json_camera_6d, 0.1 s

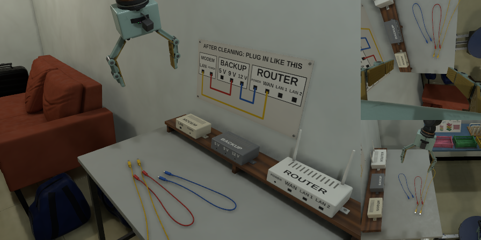R -106 -151 897, 10 72 69, -90 36 -24, 176. Base. Camera 672, 1 -90 -44
{"arm": {"position": [-0.106, -0.151, 0.897], "rotation": [0.421, 0.595, -0.685, -0.901, 0.360, -0.241], "gripper": 0.176}, "base": [0.000, 0.000, 0.000]}

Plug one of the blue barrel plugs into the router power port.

{"arm": {"position": [-0.107, -0.152, 0.896], "rotation": [0.421, 0.596, -0.684, -0.901, 0.363, -0.238], "gripper": 0.176}, "base": [0.016, 0.000, 0.000]}
